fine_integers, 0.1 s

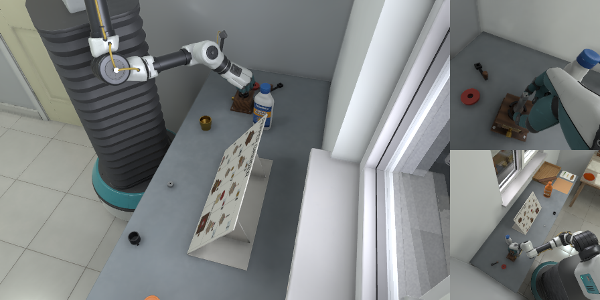R 386 -376 100, 29 23 -93, 62 -78 0, 17, tips 15 24 125, 15 70 126, 6 43 74, -10 40 66, -22 39 59. Base. Camera -179 -1203 873, 33 57 -75, 86 -52 -2
38616,-37616,9952,-28063,-9814,-5371,1714,1547,2424,12454,1512,6958,12563,613,4319,7398,-979,4050,6587,-2152,3895,5925,0,0,0

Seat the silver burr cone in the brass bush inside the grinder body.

38651,-37637,9987,-27988,-9760,-5341,1017,1547,2924,12454,1512,6358,12563,632,4342,7363,-985,4069,6499,-2132,3887,5927,11,-2,-2
